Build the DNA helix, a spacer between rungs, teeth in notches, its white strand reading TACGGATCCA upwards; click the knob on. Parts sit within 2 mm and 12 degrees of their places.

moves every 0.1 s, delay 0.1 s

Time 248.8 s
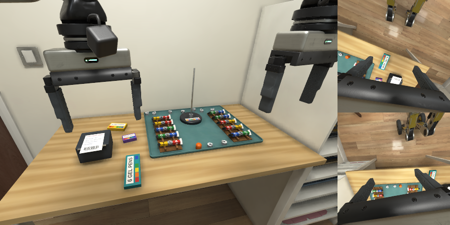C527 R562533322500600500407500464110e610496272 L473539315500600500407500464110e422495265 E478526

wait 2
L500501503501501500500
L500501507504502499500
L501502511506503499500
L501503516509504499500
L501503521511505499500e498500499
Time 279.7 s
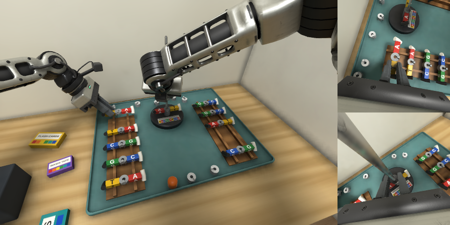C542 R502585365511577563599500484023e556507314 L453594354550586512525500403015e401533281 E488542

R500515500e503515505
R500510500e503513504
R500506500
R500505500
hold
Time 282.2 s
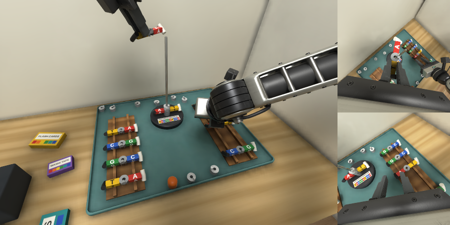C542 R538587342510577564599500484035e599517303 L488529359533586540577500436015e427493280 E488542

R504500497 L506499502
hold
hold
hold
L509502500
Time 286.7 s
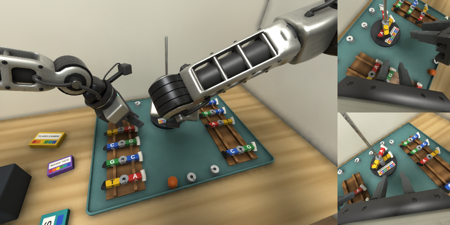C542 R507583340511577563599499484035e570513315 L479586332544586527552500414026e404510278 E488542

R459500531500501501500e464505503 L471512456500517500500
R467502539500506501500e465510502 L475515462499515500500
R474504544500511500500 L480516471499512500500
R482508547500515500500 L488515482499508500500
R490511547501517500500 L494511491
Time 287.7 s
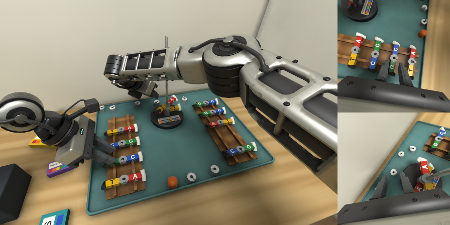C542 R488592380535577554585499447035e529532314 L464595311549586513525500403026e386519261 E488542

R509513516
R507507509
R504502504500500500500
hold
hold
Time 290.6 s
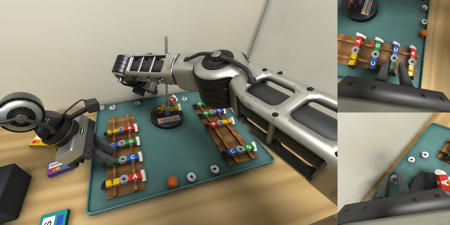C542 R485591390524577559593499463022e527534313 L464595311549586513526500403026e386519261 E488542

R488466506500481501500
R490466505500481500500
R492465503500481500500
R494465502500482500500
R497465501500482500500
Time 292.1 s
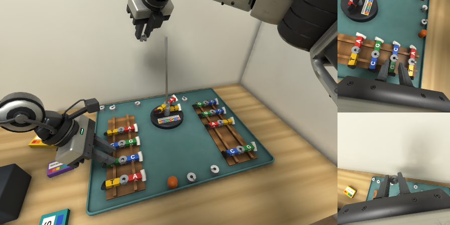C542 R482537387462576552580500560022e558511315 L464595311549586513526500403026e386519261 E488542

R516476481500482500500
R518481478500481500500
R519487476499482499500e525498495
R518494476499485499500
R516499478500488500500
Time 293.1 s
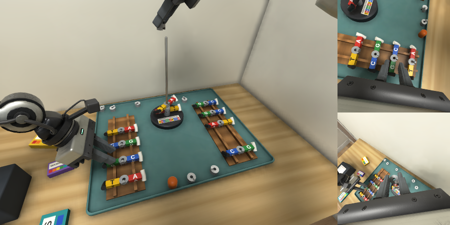C542 R496526368442577529544500590022e580512311 L464595311549586513526500403026e386519262 E488542

R500500501
R501500500 L500501500
R505501495 L500507500
R508502491500499500500 L500514500500501500500
R508503491 L500515500
R506504493 L500512500
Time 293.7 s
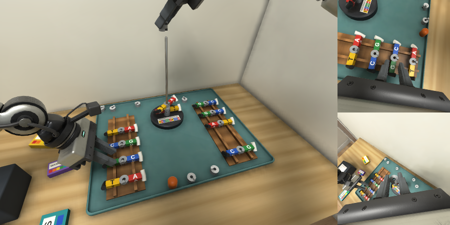C542 R498527367442576528544500590022e583513311 L464598311550586513525500403026e386521263 E488542

R503505497 L500508500
R501506499 L500505500
R500507500 L500503500
R500509500 L500501500500500500474
R500513500
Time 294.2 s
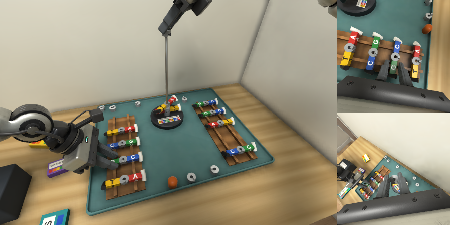C542 R500529365442577528544500590022e586514310 L464602311550586513525500403026e387523264 E488542

R500517500
R500524501
R500533501 L500499500
R500541501 L500496500
R500546501 L500492500
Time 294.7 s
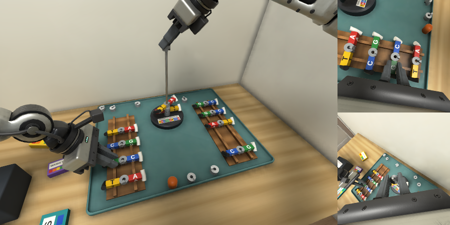C542 R500541365442577528544500590022e588520310 L464602311550586513525500403015e387523264 E488542

R500548501 L500486500
R500548501e506518499 L500482500
R500548501e503516500 L500484500
R500547501 L500489500
R500542501
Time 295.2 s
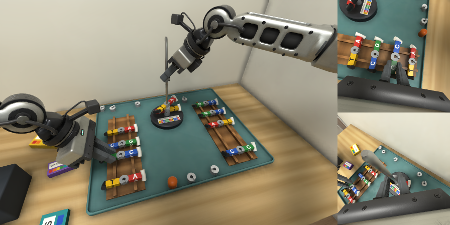C542 R500566365442577528544500590022e591530310 L464595311549586513525501403015e386520262 E488542

R500536501 L500499501
R500528501
R500521501
R500514501
R500509501
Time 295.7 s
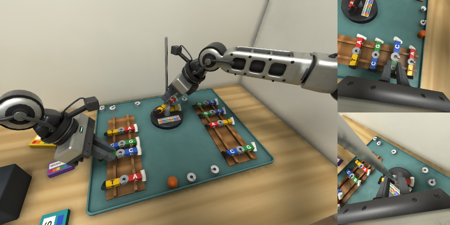C542 R500584365442577528544500590022e592538310 L464594311550586513525500403015e386519261 E488542

R500506501
R500504501
hold
hold
R500500501500500500512 L500495501500498500500
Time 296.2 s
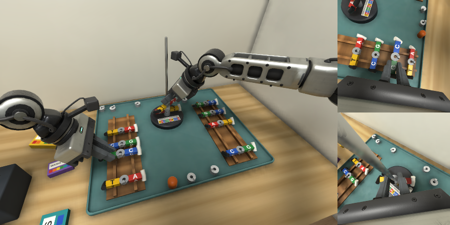C542 R500587365442577528544500590022e591539310 L464594311550586513525500403015e386519261 E488542

R501500500 L500488501500495500500
R505498498 L501476503500490500500
R509494495 L503467505500486499500e504477493
R513490495 L505460509500483500500
R516490497 L508457513499482500500
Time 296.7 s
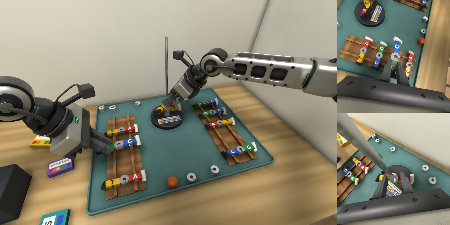C542 R502586364442577528544500590034e594538309 L465584312548586520538500407015e386513259 E488542

R518493507 L510457516500481500500
R518498519 L511458518500481500500
R519504532 L512459520500481500500
R520508540 L514461522500481500500e526468505
R518514543 L516463523500481500500e530468506
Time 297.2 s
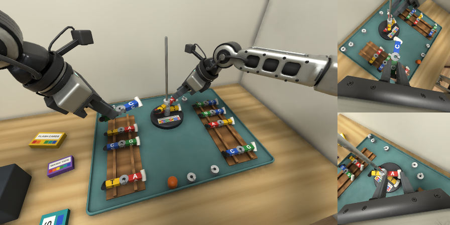C542 R511584371442577528544500590034e596539307 L470561321538586535567500426015e394497259 E488542

R516518541 L516464524500481500500
R512523532 L517465526500481499500
R508523521 L518466527500481500500
R504520511 L519468528501481500500
R502513505501500500500 L520470529501481500500
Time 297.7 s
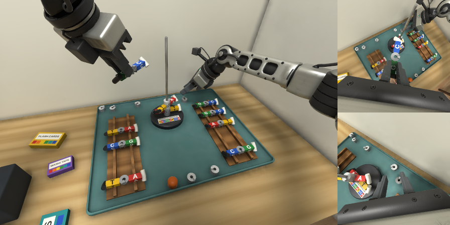C542 R519594389442577527543501590034e586545312 L479542335523586545589500455015e412483263 E488542

R501506502 L521474530500481500500
L522477530500481500500
L521483528501484500500
L518489525501488500500
L513495519501493500500
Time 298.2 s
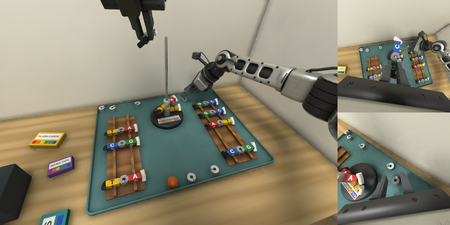C542 R520598391442576528543500590034e585547312 L491528350506586550599500488015e436479271 E488542

L508500512501497500500
L503500506
L501500502
L500500500500500500500
hold
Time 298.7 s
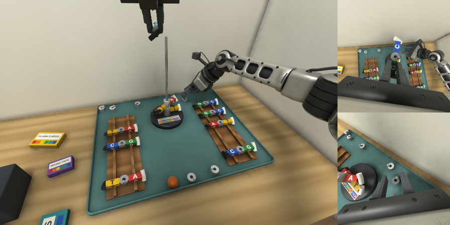C542 R520598391442576528543500590034e585547312 L495527356503586551600500494015e444481275 E488542

R500502500 L501500500
R500508500 L508501504
R499515500 L515502507499501500500
R499516500 L515504507
R500513500 L510504505
R500508500 L505504502
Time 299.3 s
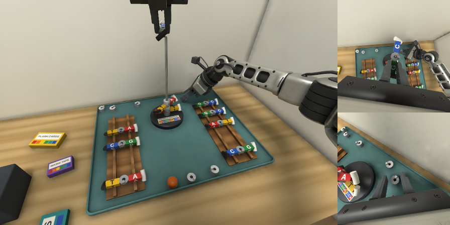C542 R519603391442576528543500590034e584550312 L500529358503586550600500494015e450485277 E488542

R500505500 L501505500
L499507500
R500501500500500500466 L499508500
L500512500
L500516500e500500500
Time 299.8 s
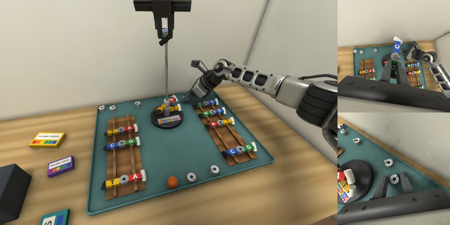C542 R519605391442576528543500590023e583551312 L501532359503586551600500494015e450485278 E488542

L500523500
L500530500
R500497500 L500538500
R500492500 L500542500
R501485500 L500544500
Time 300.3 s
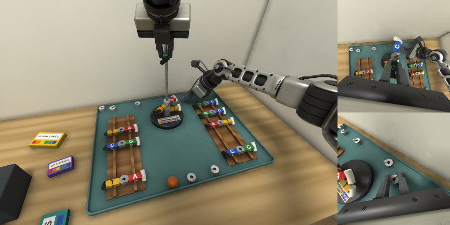C542 R519605391442576528543500590023e584551312 L501546359503586551600500494015e449487280 E488542

R500482500 L500545500e498516511
R500484500 L500545499e497520513
R499490500 L500544500e496523514
R500494500 L500539500e496523514
L500533500e495522512
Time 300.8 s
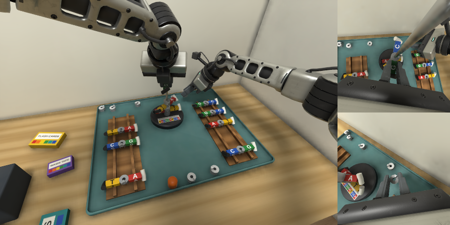C542 R519597391442576528543500590023e585547312 L501570359503586551600500494015e449496286 E488542

L500525500e497518509
L500519500e497514506
L500513500e497511505
L500509500e497509504
L500506500
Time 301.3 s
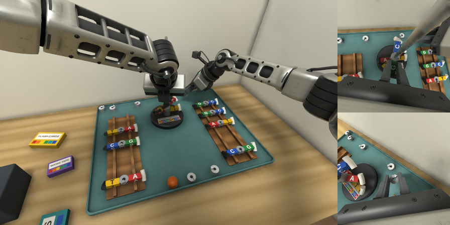C542 R519597391442576528543500590023e585547312 L501583359503586551600500494015e447506291 E488542

L500503500
hold
L500501499
hold
hold
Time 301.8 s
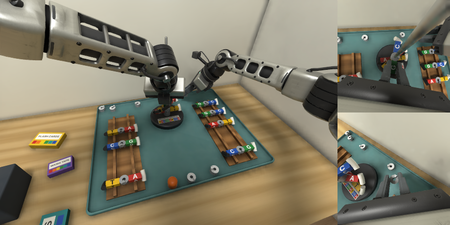C542 R520597391442576528543500590023e585547312 L501585359503586551600500494015e447507291 E488542

R501496501500502500500 L500501500499500500511
R503491502500505500500 L500500499
R506481504500509500500 L500495497
R507472504500513500500e512479497 L499489494500501500500
R506466502500516500500 L498484489501505500500
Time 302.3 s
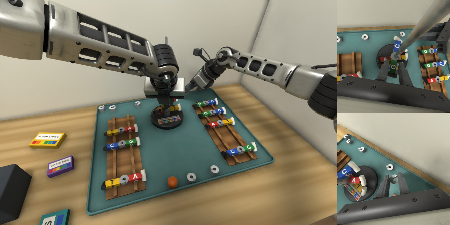C542 R521593391444576532550500587023e587544311 L501584358503586550600500494026e446507291 E488542

R505463500500518500500 L496483486502510500508
R503462497500519500500 L492488486501514499500
R501462496499519500500 L488496488501517499500
R499463494499519500500 L487500489502519500500
R497463492500519500500 L487502489502520500500
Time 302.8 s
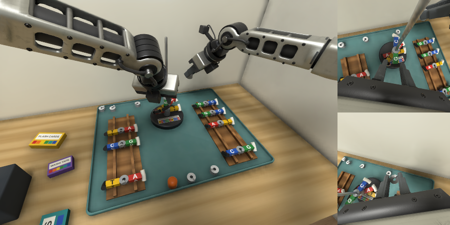C542 R523573391458576549575500566023e593531309 L497578351514585551597500474034e435501288 E488542

R496464490500519500500 L487503489502520499500
R495465489500519500500 L486504489501519499500
R494466488500519500500 L486504488501519499500
R493466487499519500500e485474501 L487505488501519498500
R491466486499519500500 L487505489501519498500
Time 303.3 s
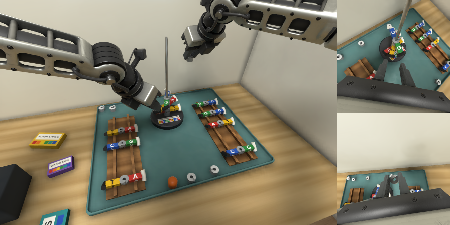C542 R521554386477576561593500536023e591519309 L490580345533583545581500441034e418505283 E488542

R490467485500519500500 L486506489501520499500
R489469484500519500500 L486506488502520499500
R487469484500519500500 L486507488501520499500
R485471483500519500500 L486507489501520499500
R484474483500518500500 L486507489501520498500
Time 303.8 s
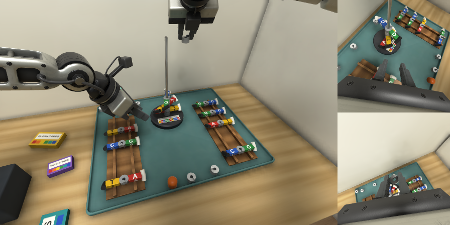C542 R515535377500576565600500501023e579506310 L483582339549581531554500416034e402516278 E488542

R482479485500515500500 L486507488501520498500
R481485487500512500500 L486507488501519498500
R484493492500508500500 L486508489501519498500
R489499496500504500500 L486509489501520498500
R494502499 L486509489500520498500
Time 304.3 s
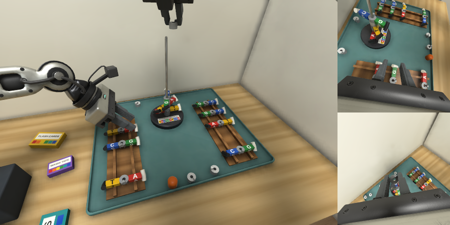C542 R506525370516576563597500475023e563498309 L475586333560579513521500402034e394529274 E488542

L487509489500519499500
L488509490501517499500
L491510492500514499500e502506502
L493510495500509499500
L496509497500506500500
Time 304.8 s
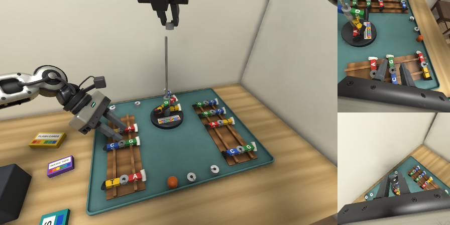C542 R504526370517576562597500474023e561498309 L468591327564577492488500401034e393536273 E488542

L498505498
hold
L500500500
hold
R500500499 L500501500
R497500494 L500507501
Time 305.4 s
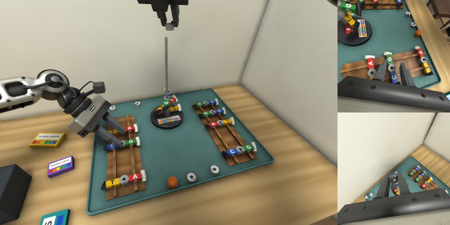C542 R504526370517576562597500474023e561498309 L467594326563577489483500401034e393538273 E488542

R493501490 L500514501500499500500
R493503490 L500515501
R495504493 L500512500
R498505496 L500508500
R500506499 L500506500
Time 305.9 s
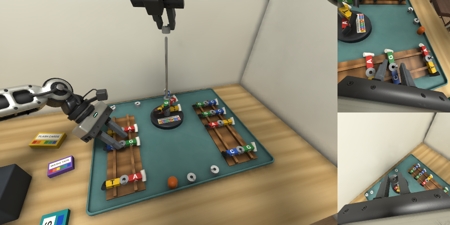C542 R502528365517576562597500474023e560498309 L467600327563577490484500401034e394540274 E488542

R501508501
R500509501 L500501500500500500466
R500513500
R500519500
R500528500
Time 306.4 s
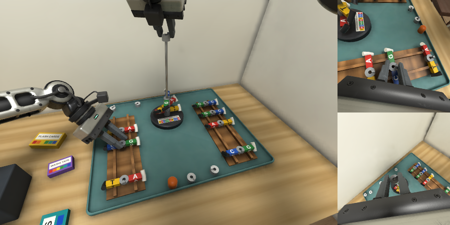C542 R502533365517576562597500474023e561500310 L467601327563577490484500401023e394541274 E488542

R500535500 L500499500
R500543500 L500496500
R500548500 L500491500
R500551500e501520507 L500485500
R500550500e500519506 L500482500
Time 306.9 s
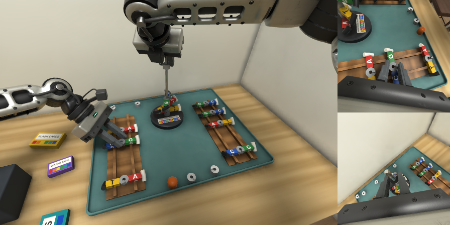C542 R502555365517576562597500474023e563508314 L467598327563577490484500401023e394540273 E488542

R500545500e499520506 L500484500
R500539500e498518505 L500489500
R500530500e499512503
R500522500e500509502
R500515500 L500500500
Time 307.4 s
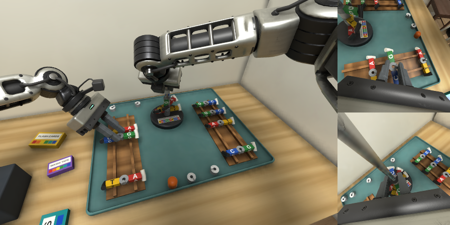C542 R502577365517576562597500474023e561518317 L467592327563577490484500401023e393537273 E488542

R500511500
R500507500
R500504500
R500502500
hold
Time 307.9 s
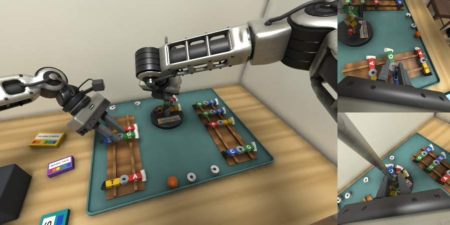C542 R502581365517576562597500474023e561520318 L467592327563577490484500401023e393537273 E488542

hold
R500500500500500500511 L500497501500498500500
R500500499 L501494501500496500500
R499497495 L502487503500491500500
R498494491 L504482505500487499500
R497490485500501500500 L506477506500485499500
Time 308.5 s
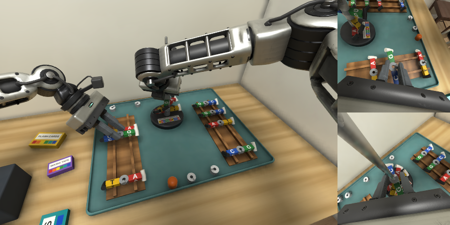C542 R502580365517576562597500474034e561520317 L467590327564577494491500400023e392535272 E488542

R500489480499503500500 L507476507500483500500e495480493
R509492476500507500500 L509475509500482500500
R521496474500511500500 L509475510500482500500
R532501473500514500500 L509475509500482500500
R540503472500516500500 L509476509500481500500
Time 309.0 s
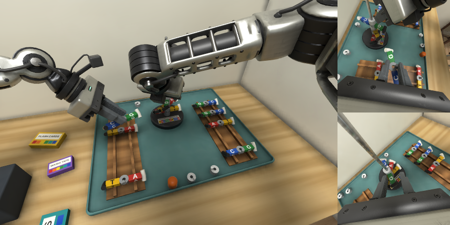C542 R505576353523576560594500465034e563517317 L471577332563576514522500403023e390526269 E488542

R544506472500517500500 L510476510500481500500
R545508473499517500500e522494494 L510476510500482500500
R545510474499517500500e521489492 L510476510500482500500
R545510474500518500500e522497493 L509477509500481500500
R545512475500518499500e525505494 L509477510500481500500
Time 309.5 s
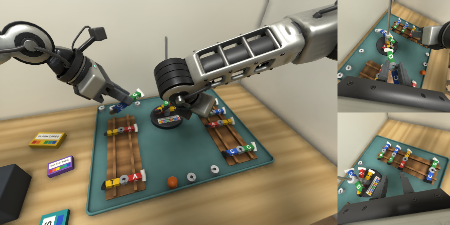C542 R528579339539577551579501439034e575515314 L477563337554576535554500416023e394512269 E488542

R544514476499517499500e526509493 L510477510500482500500
R543515477499517500500e528510491 L510477510499482500500e523468501
R541516478500517500500 L510477510500481500500
R534518482500514500500 L510477510500481500500
R525517487499510500500 L510478510500481500500
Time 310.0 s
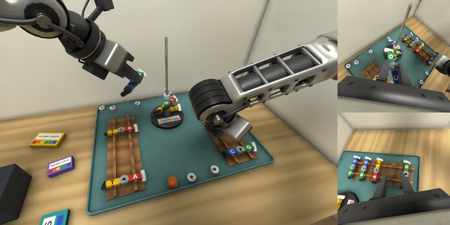C542 R551587325553577536555501417034e590520309 L482551342539576551579500439023e405495270 E488542

R514514492500506500500 L510478510500481499500
R507511496500503499500 L511478510500482500500
R502505499 L511479510500482500500
L512480510500482500500
R500500500 L512479510500482500500
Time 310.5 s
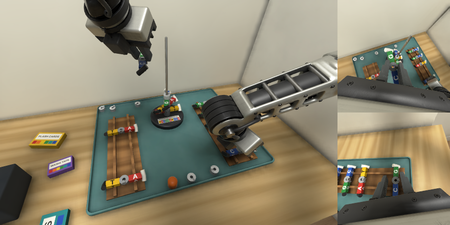C542 R559594321557576530546500411034e594524308 L488539348519577561595500470023e421484270 E488542

L512480511500482500500
L513482511500482500500
L514483511500482500500
L514486510501485500500
L513490509501488500500
